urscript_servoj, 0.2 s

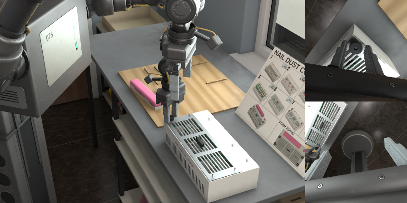R joints 148 0 -145 96 -29 53 -173, 518 -99 434, 0 0 -100, 0 -100 0, 110. L joints 93 29 -114 124 -69 -10 163, 408 199 114, 0 0 -100, 34 94 0, 34. Torso joints 765. Base. Camera 752 -1014 988, -27 80 -54, 95 31 -1
servoj([2.5862, -0.0076, -2.5359, 1.6827, -0.5083, 0.9202, -3.0240]) # right
rq_move(0) # right
servoj([1.6213, 0.4977, -1.9953, 2.1583, -1.2082, -0.1782, 2.8410]) # left
rq_move(175) # left
set_torso([0.765])
set_base([0.000, 0.000, 0.0000])

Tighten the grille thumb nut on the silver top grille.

servoj([1.6215, 0.4975, -1.9961, 2.1575, -1.2074, -0.1779, 2.7968]) # left
rq_move(224) # left
